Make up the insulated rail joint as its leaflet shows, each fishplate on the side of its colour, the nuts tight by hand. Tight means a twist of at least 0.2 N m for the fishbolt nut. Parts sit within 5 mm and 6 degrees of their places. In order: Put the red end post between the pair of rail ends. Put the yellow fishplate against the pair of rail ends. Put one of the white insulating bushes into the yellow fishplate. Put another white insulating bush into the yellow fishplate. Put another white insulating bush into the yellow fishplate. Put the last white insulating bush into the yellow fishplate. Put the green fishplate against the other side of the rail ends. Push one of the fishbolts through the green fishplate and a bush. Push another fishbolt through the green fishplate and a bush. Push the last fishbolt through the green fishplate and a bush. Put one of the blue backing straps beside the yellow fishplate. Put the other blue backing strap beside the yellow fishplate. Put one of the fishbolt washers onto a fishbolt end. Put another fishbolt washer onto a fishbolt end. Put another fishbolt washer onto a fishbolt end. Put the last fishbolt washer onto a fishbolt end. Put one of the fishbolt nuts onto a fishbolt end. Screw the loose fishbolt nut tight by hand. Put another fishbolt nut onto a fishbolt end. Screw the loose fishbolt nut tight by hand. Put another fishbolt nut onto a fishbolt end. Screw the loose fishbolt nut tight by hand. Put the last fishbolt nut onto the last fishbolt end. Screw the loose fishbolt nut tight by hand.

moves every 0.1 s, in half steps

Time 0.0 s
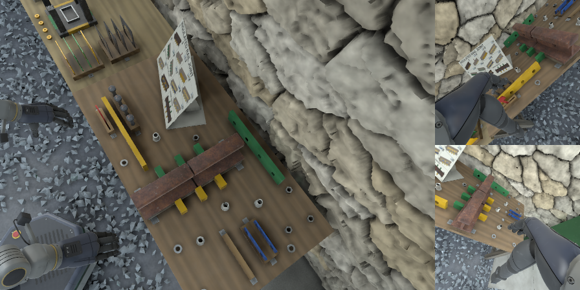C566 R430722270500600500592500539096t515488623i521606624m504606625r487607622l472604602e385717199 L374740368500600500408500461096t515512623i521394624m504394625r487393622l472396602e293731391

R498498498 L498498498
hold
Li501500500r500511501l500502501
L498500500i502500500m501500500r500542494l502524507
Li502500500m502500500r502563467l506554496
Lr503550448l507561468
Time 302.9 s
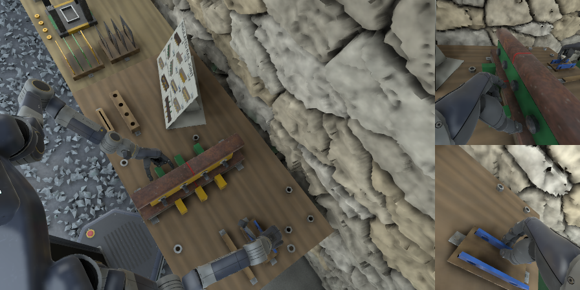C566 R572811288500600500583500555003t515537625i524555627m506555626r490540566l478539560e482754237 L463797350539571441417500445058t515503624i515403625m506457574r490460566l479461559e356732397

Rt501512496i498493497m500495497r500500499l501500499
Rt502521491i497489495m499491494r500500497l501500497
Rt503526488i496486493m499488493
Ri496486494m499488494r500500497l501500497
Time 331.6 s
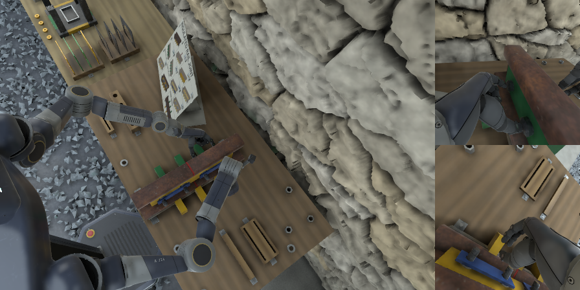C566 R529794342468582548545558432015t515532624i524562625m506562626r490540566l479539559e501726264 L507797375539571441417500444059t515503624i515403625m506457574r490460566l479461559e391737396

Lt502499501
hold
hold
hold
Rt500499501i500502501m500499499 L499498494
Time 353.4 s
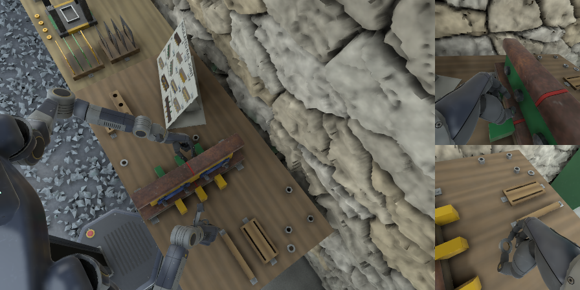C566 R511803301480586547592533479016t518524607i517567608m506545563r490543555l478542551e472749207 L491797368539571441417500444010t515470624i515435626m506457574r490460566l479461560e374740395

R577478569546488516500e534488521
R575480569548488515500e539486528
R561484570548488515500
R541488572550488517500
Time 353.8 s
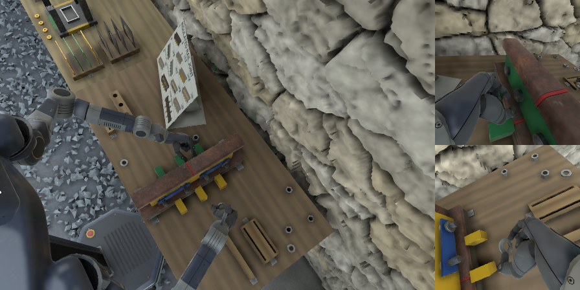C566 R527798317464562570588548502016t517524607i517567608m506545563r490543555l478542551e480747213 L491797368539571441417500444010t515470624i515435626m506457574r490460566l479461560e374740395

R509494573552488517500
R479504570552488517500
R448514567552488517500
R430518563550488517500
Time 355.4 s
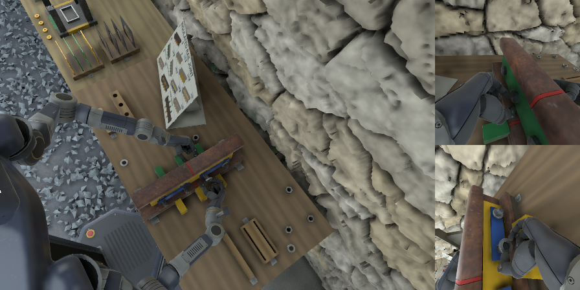C566 R512800344445503584574550546016t517524607i517567608m506545563r490543555l478542551e467764236 L493797365540571442417500444009t515470624i515436626m506457574r490460566l479461560e375744392

R489498509e506498501
R489498511 Li500500499
R491498511
R489498511
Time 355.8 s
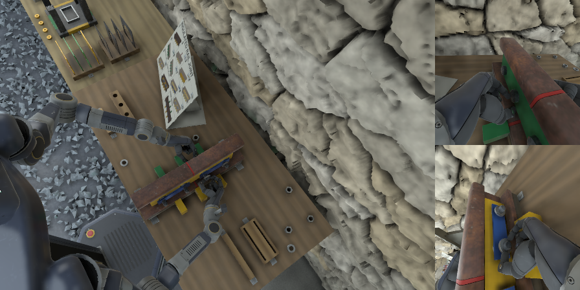C566 R510800347445503584574550546016t517525607i518567609m506545563r490543555l478542551e467764236 L493797365540571442417500444009t515470624i515436625m506457574r490460566l479461560e375744392

R491498509
R493498507
hold
Li500500501
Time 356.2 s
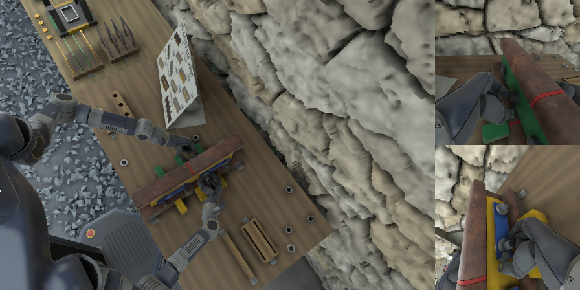C566 R509800348445503584574550546015t516525607i518567609m506545563r490543555l478542551e467764237 L493797365540571442417500444009t515470624i515436625m506457574r490460566l479461560e375744392

hold
hold
Rt501511496i502487494
Rt500504498i500495498
Rt500499500i500501500
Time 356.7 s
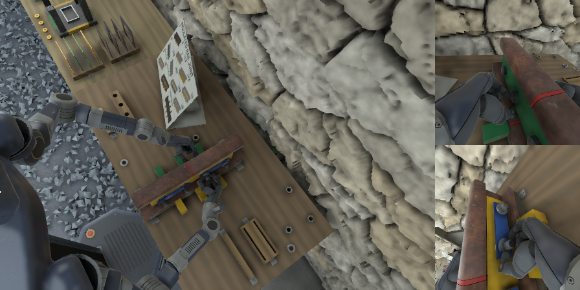C566 R509800348445503584574550546015t516525607i518567609m506545563r490543555l478542551e467764237 L493797365540571442417500444009t515470624i515436626m506457574r490460566l479461560e375744392

Rt500498500i500502500 Li500499500
Rt500496501i500504500
Rt500495500i500505500
Rt499493500i499509499m500499505r500498504l501498504
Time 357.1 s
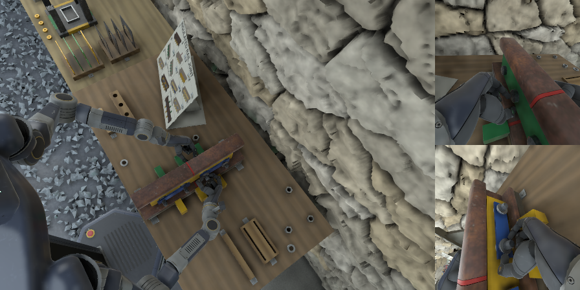C566 R509800349445503584574550546021t516521607i518571609m506545563r490543555l478542551e467764237 L493797365540571442417500444009t515470624i515436625m506457574r490460566l479461560e375744392

Ri498508499m500500506l500499503
Rt500498499i498507498m500500506r500498507l501498506
Rm500500506r500499504l500499503
Rt501500500i498503499m500499505l500500503
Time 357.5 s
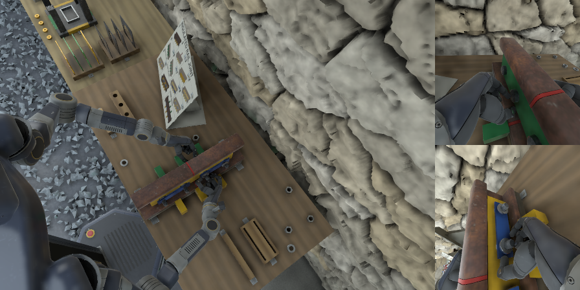C566 R509800348445504584574549546028t516517606i517578607m506544571r490541562l478539557e467764237 L493797365540571442417500444009t515470624i515435626m506457574r490460566l479461560e375744392

R505502489m500499505r500500502l500500502
R510502481i498501500m500500504r500500502l501499502
R514502477m500501503r500500502l501500501
R516502476m500501501r500500502l501500501
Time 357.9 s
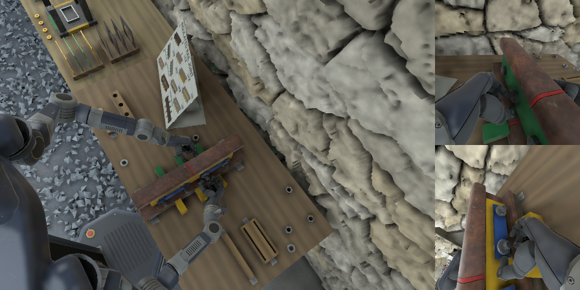C566 R510799346445504583574549546029t516517607i516578607m506543575r490541564l479539559e467764236 L493797365540571442417500444009t515470624i515436625m506457574r490460566l479461560e375744392

R510502483m500500499
Ri499500500
hold
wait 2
Re491506511
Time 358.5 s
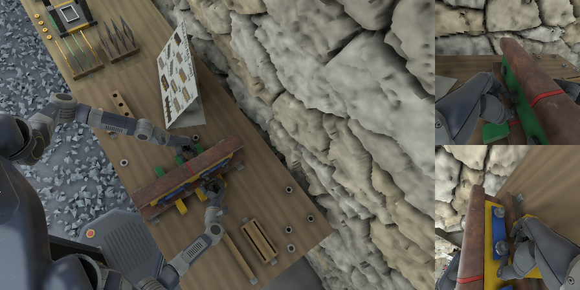C566 R511799344445504584574549546028t516517607i516578607m506543574r490541566l479539559e467764235 L493797365540571442417500444009t515470624i515436625m506457574r490460566l479461560e375744392

Ri499500500e480512518 Li500500499
Re478514522
Re478512522
Re480510522
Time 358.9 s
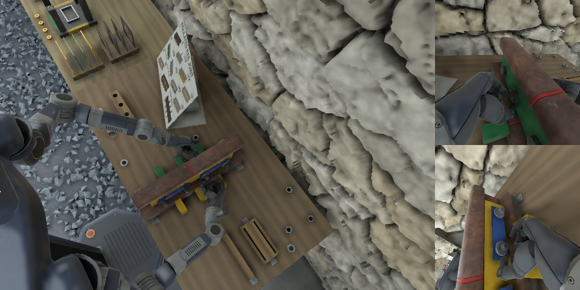C566 R512799344445504584574549546028t516517607i516577608m506543574r490541566l479539559e462767239 L493797365540571442417500444010t515470624i515435625m506457574r490460566l479461560e375744392

Re482508522 Li500500501
Re486506519
Li500501501
hold
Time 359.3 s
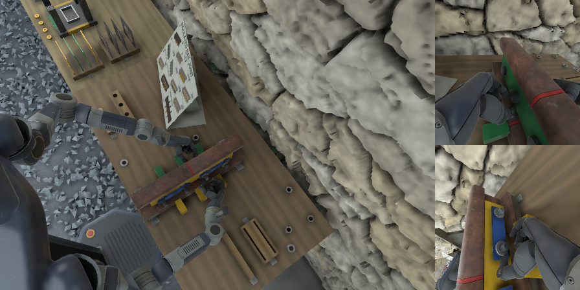C566 R512799344445504584574549546028t516517607i516577608m506543574r490541566l479539559e459768243 L493797365540571442417500444009t515470624i515436626m506457574r490460566l479461560e375744392

hold
Ri499500500
hold
R503500492 L498498498
R512494475 L487492513i500500499
R515478466498500500500 L480488524e490466525
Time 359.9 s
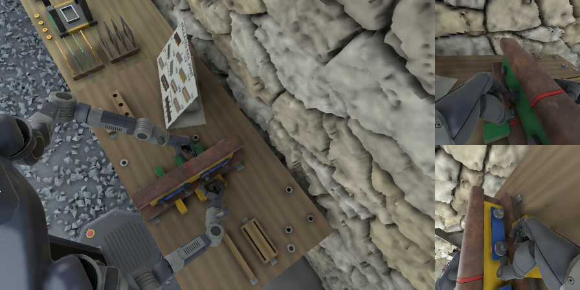C566 R513799342445504584574549546028t516517607i516577608m506543574r490541566l479539559e459768242 L492797367539571441417500444009t515470624i515436626m506457574r490460566l479461560e375742394

R496442478495496492500 L486492518e494474519
R471412495491492487500i500499500 Li500499500e501490508
R460404506488492485500i500499500
R457404512490492485500i500499500
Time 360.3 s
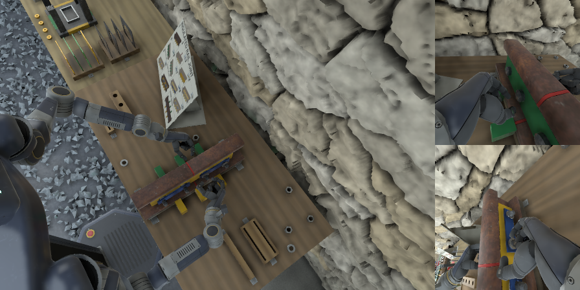C566 R509783340443514581576546546028t516517607i516576608m506543574r490541566l479539559e455769239 L490796369540571441417500444009t515470624i515436625m506457574r490460566l479461560e373739396

R457404512490492485500i500501500 L498498498
R457402512490492483500i500501500
R457402512490490483500
R451408515488490483500
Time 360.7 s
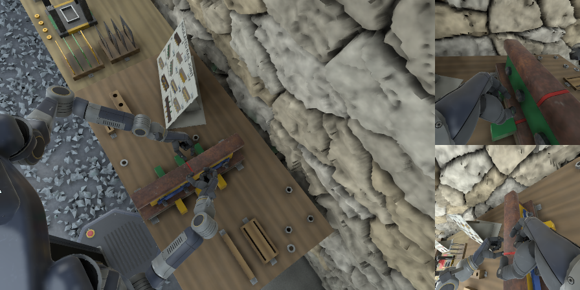C566 R501765343441526577578541547028t516517607i516577608m506543574r490541566l479539559e458768239 L490796369539571441417500444009t515470624i515436625m506457574r490460566l479461560e373739396

R437422518484488477500
R424446522481486472500e553478509
R416490524481484468500e533484513
R414530525479484468500
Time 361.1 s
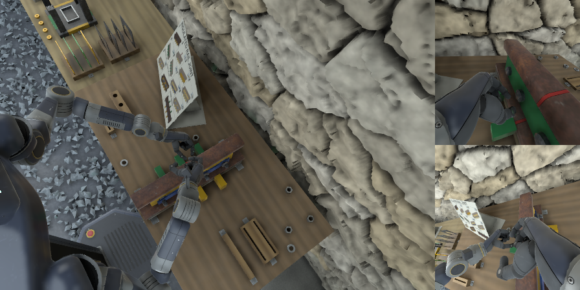C566 R484753347442550564581531550028t516517607i516577608m506543574r490541566l479539559e468764241 L490796369539571441417500444009t515470624i515436625m506457574r490460566l479461560e373739396

R418552524481484470500
R424562522481484472500
R426566521481486472500
R426568521481486472500
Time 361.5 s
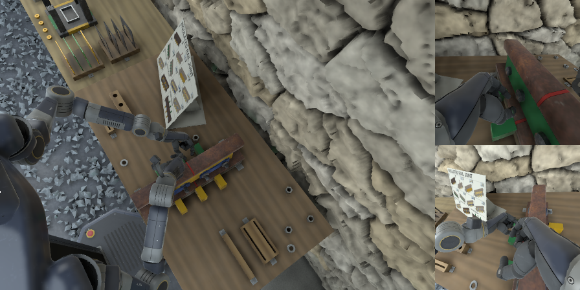C566 R467767353449571548581520555028t516517607i516577608m506543574r490541566l479539559e466765245 L490796369539571441417500444009t515470624i515436625m506457574r490460566l479461560e373739396

R424566522481486472500e505498528
R424566520481488472500e512494535
R426566519481488472500
R426566521481486472500
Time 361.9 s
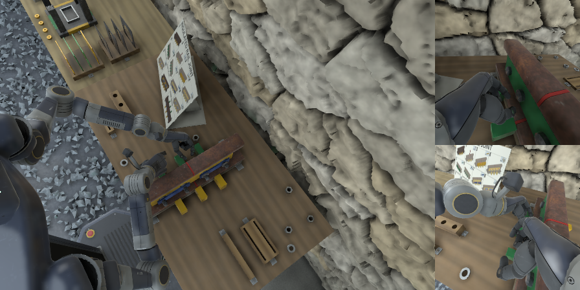C566 R451782357462587532578512561028t516517607i516577608m506543574r490541566l479539559e467765253 L490796369539571441417500444009t515470624i515436625m506457574r490460566l479461560e373739396

R424566522481486472500
R424566522483486472500
R424566522483486472500
R424566522481486472500e483474590
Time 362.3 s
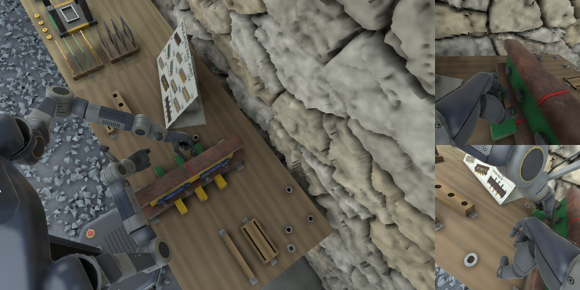C566 R437796361477596517574505567028t516517607i516577608m506543574r490541566l479539559e466761269 L490796369539571441417500444009t515470624i515436625m506457574r490460566l479461560e373739396

R424568520481486472500e469470595
R428564519483488474500
R441550514486490479500
R459532508491492487500
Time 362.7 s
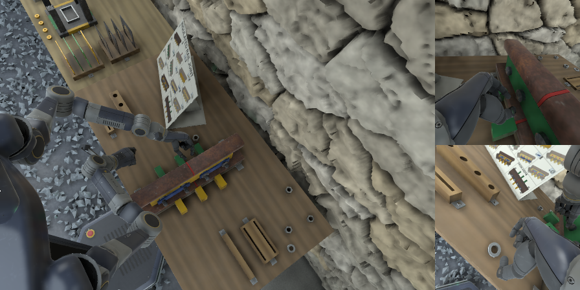C566 R421812366498600501567501574028t516517607i516577608m506543574r490541566l479539559e457756287 L490796369539571441417500444009t515470624i515436625m506457574r490460566l479461560e373739396

R480514502
hold
hold
R500500496500500500500
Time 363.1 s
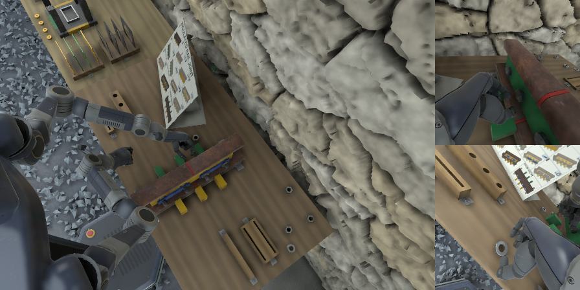C566 R419814367500600499566500575028t516517607i516577608m506543574r490541566l479539559e455755289 L490796369539571441417500444009t515470624i515436625m506457574r490460566l479461560e374739396

hold
hold
R500498498
L501498494
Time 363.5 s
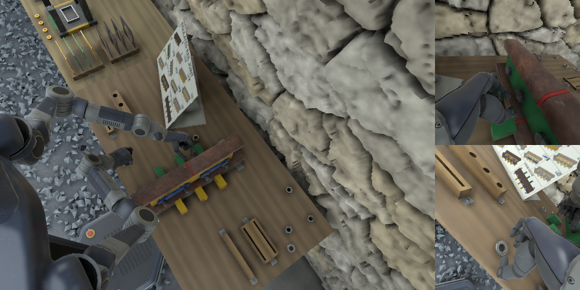C566 R418814367501600499566500575028t516517607i516577608m506543574r490541566l479539559e455755289 L490796369539571441417500444009t515470624i515436625m506457574r490460566l479461560e373739396

hold
hold
hold
R500520498
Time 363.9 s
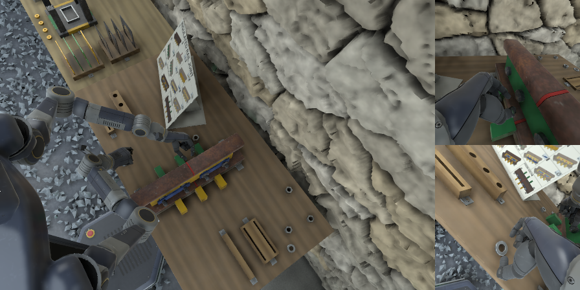C566 R419814367501600499566500575028t516517607i516577608m506543574r490541566l479539559e455755290 L490796369539571441417500444009t515470624i515436625m506457574r490460566l479461560e374740396

R500540498
R500538496
R498524496
R498512496
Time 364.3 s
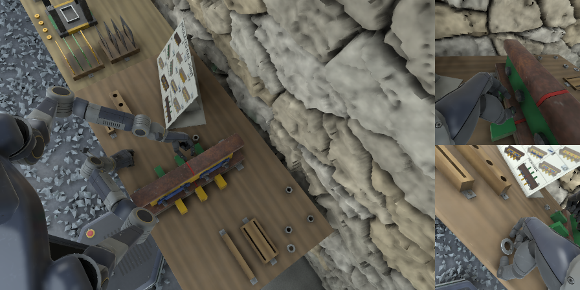C566 R419820367501600499566500575028t515517607i516577607m506543574r490541566l479539559e453756289 L490796369539571441417500444009t515470624i515436625m506457574r490460566l479461560e374740396

R500510496
hold
hold
Rt501506500i500495501
L500498498
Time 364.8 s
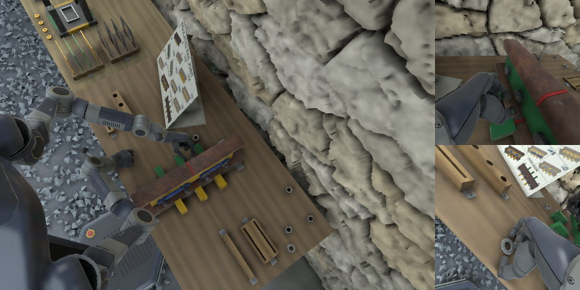C566 R418820367500600499566500575027t515517607i516577607m506543574r490541566l479539559e453756289 L490796369539571441417500444009t515470624i515436625m506457574r490460566l479461560e374739396

hold
Ri500495501
hold
Rt501500500i501496501
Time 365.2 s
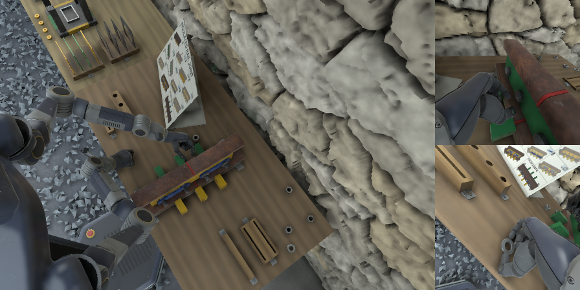C566 R419821367501600500566500575019t516522606i517571607m506543574r490541566l479539559e453756289 L490796369539571441417500444009t515470624i515436625m506457574r490460566l479461560e374740396

Rt500496500i500496501
Ri500496501
Ri500496501
Ri500496501
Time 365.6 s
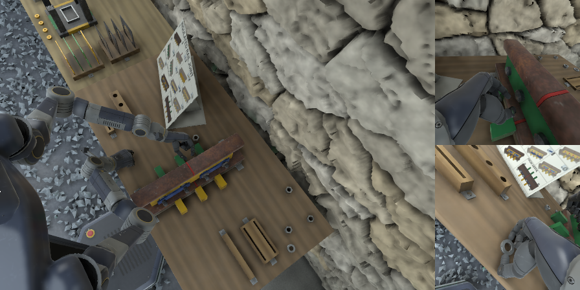C566 R419821367501600500566500575020t516520606i517567607m506543574r490541566l479539559e453756289 L490796369539571441417500444009t515470624i515436625m506457574r490460566l479461560e374740396

Ri500496501
Rt501500500i500499500
Rt501507499i501494498m500500498r500500498l500500498
Rt501513497i502489495m500500497r500500497
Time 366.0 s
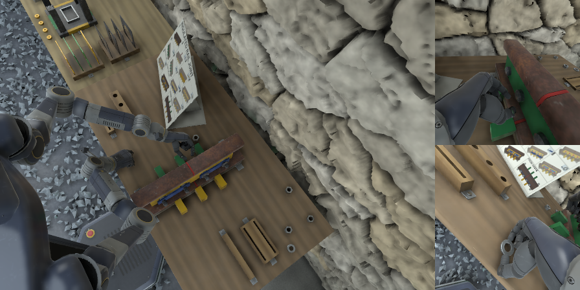C566 R419821367501600500566500575019t516520606i518566607m506543574r490541566l479539559e453756289 L490796369539571441417500444009t515470624i515436625m506457574r490460566l479461560e374740396

Rt501514497i502487495m500500497l501500497
Rt501513496i503484493m500500497r500500497
Rt501514495m500500497r500500497l501501498
Rm500500497l500500498
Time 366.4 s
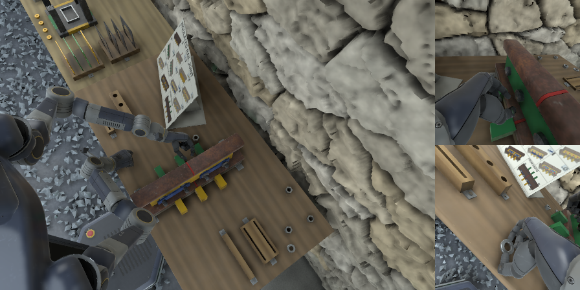C566 R418820367500600500566500575017t516523606i517567607m506543569r490541561l479539556e453756289 L490796369539571441417500444009t515470624i515436625m506457574r490460566l479461560e374740396

Rm500500497r500500497l500500498
hold
R500506496m500500497r500501497l500501498
R500500496
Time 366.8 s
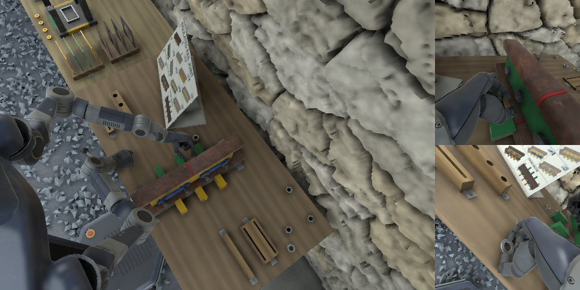C566 R418820367500600500566500575016t517523607i517567607m506543566r490541558l479540553e453756289 L490796369539571441417500444009t515470624i515436625m506457574r490460566l479461560e374740396

R500496496
R502482496i503483492m500501498r499501499l500501498
R502464496t500511495i503485493r499501499e513492505
R513448487502502504500e527498489
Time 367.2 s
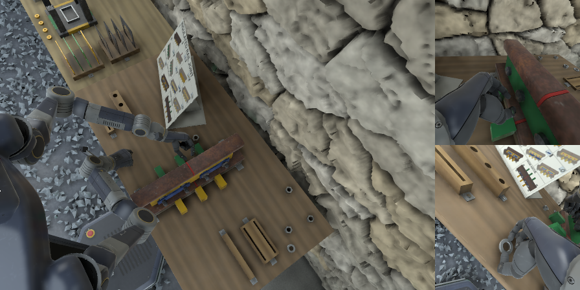C566 R419817367500600499566500575016t517523607i518566608m506544563r490542557l478541551e454755289 L490796369539571441417500444009t515470624i515436625m506457574r490460566l479461560e374740396

R531436469507504509500m500501499r500501499e544512457
R548428453510506515500t499512495i502485493e553522430
R557426448512508517500t499513494i502483492e546524417
R559426446512508517500e535524410
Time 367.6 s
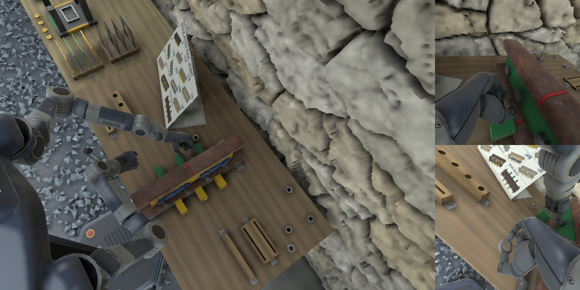C566 R426804360492600505568502573017t518524608i518566608m506545563r490543556l478541551e464760275 L490796369539571441417500444009t515470624i515436625m506457574r490460566l479461560e374740396

R559428444512508517500e523522411
R559428446512508519500i503483491e513518412 L485500487
R559428446512508519500e504516417 L459502470
R557428444512508517500e496512424 L441502456
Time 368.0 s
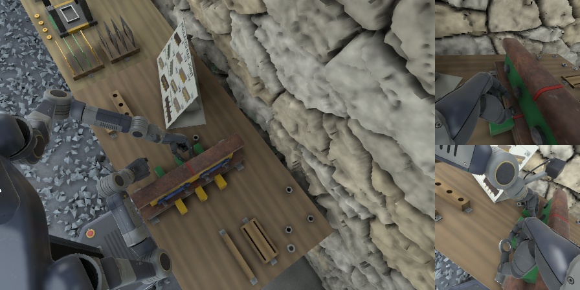C566 R441785347478596517573505568017t517524608i518566609m506545562r490543556l478541551e467764255 L486796366539571441417500444009t515470624i515436625m506457574r490460566l479461560e369743393

R557430444510508517500e493508432 L439500452
R557430444510508519500e492504439 L439500452
R559430446512508519500e495502446 L439504452
R559430446512508517500e498498456 L454502462
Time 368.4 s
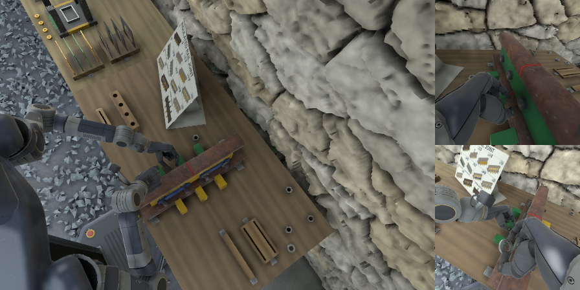C566 R453769336466590527576509564017t517524608i518566609m506545562r490543556l478541551e465766241 L473797356540571442417501444009t515470624i515436625m506457574r490460566l479461560e354750382

R559430446510508517500e500494464
R559430448510508519500e507492469 L495500494
R559430448512508519500e515488472
R561432446514510519500e515488472
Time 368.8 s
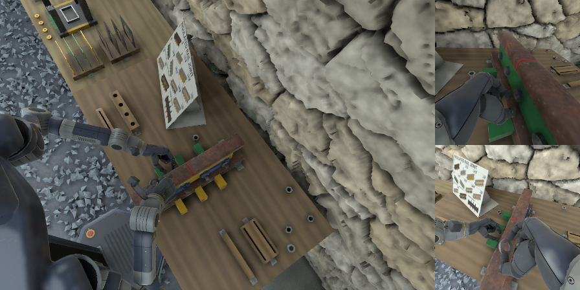C566 R466753324456582538579515560017t517524608i518566609m506545562r490543556l478541551e466764234 L470797354540571441417500444009t515470624i515436625m506457574r490460566l479461560e351750381

R563438446514510523500e509490471
R562468456517512528500
R558514474524516536500
R548558493526516538500
